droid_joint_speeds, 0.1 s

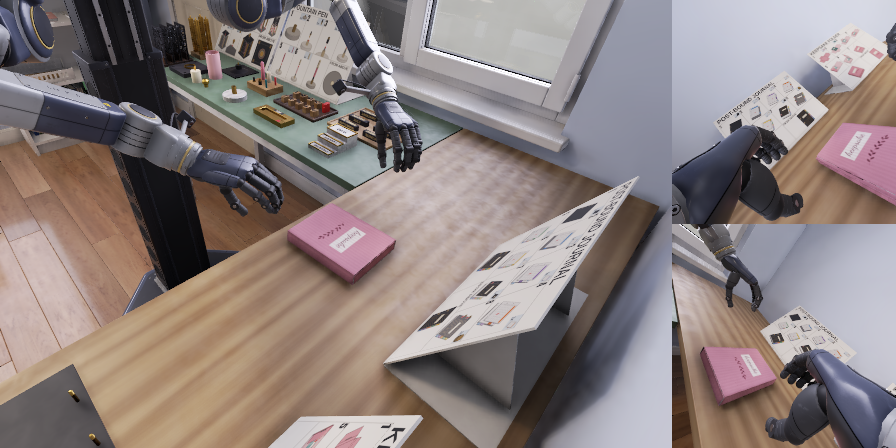R joints 31 95 -128 124 -9 -47 111, 411 9 890, 30 27 -91, 69 60 41, 57, tips 14 11 124, 21 83 125, 4 83 125, -12 83 121, -28 85 109. L joints 87 95 -122 104 19 10 67, 478 318 890, 35 -24 -91, -84 35 -41, 57, tips 15 -11 124, 21 -83 126, 4 -83 125, -12 -83 122, -27 -86 109. Torso joints 535. Base. Camera 899 -300 1324, -52 56 -64, 70 71 5

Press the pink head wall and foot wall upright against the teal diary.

done
